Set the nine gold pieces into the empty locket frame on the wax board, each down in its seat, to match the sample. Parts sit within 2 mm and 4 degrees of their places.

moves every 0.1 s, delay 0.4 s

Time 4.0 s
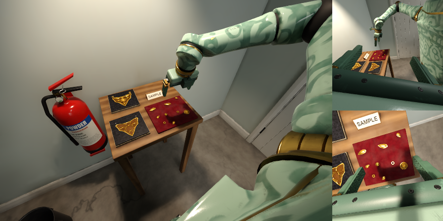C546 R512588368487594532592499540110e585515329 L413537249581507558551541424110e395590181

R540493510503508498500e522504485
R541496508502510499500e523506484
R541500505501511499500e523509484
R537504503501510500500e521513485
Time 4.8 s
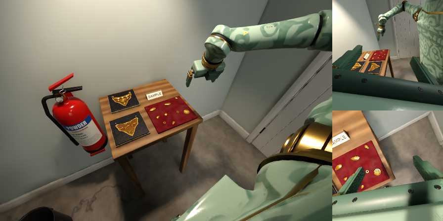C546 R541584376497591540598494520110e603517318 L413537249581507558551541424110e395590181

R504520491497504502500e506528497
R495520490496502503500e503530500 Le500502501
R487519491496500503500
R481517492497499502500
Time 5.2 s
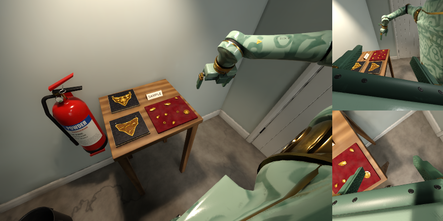C546 R552589375500592538600497508110e610526312 L413537249581507558551541424110e395590181

R477515492498497501500e491524510
R474510493499496501500e489516511
R472507494499495501500e488512512
R473506494499494500500e486512513
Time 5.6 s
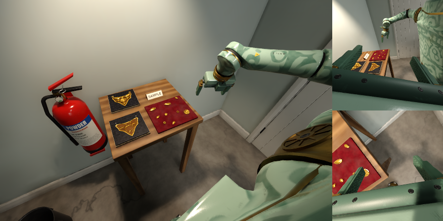C546 R551597371497594534600502505110e612537312 L414537249581507558551541424110e394590181

R475503495501494500500e486509512
R477500496501495499500e488505511
R480499497501495499500e486504511
R483498498501495499500e489502509
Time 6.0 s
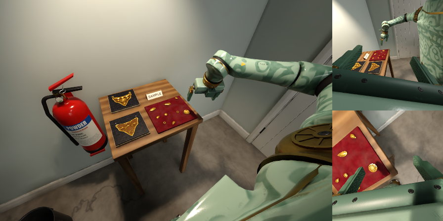C546 R540603369494595531599503510110e607546317 L413537249581507558551541424110e395590181

R487498498501496499500e491501507
R490498498501498499500e494500505
R493498498501499500500e496500503
R497499499501499500500e499500501
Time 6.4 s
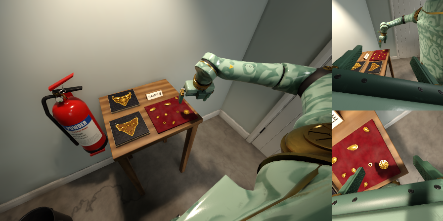C546 R530604367493595531598502518110e601549322 L413537249581507558551541424110e395590181

hold
hold
hold
R501505499500500500460
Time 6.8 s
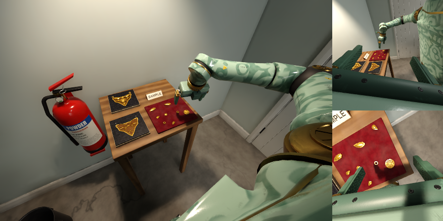C546 R526603366493594532598500522110e598550325 L413537250581507558551541424110e395591181

R502512499500500500460
R502520500500500500460
R502524500500501500473
R501521499
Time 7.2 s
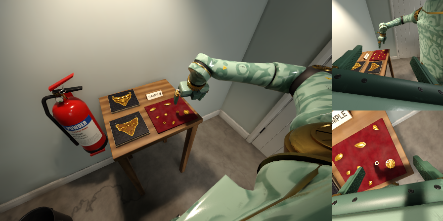C546 R525603366492594533597500522109e598550325 L413537249581507558551541424110e395591181

R500514499
R500507499
hold
hold
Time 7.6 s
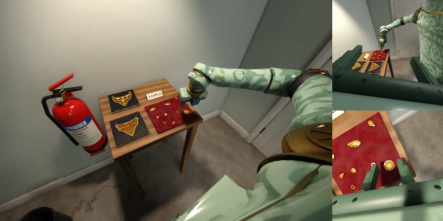C546 R526612366493594533598500522043e598552324 L413537249581507558551541424110e395590181

R500499500
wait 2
R500504500
R500508500
R500511500
R500511499
